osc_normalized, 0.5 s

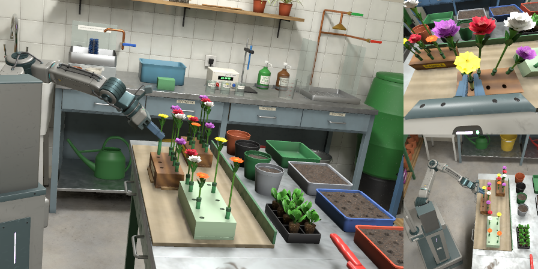R -46 -563 146, -38 -68 -63, -87 50 0, 12. Base. Camera -1358 470 637, 70 -66 -27, -65 -75 13

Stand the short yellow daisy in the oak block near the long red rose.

[0.000, -0.001, -0.143, 0.000, 0.000, 0.000, 0.79, 0.000, 0.000, 0.000]
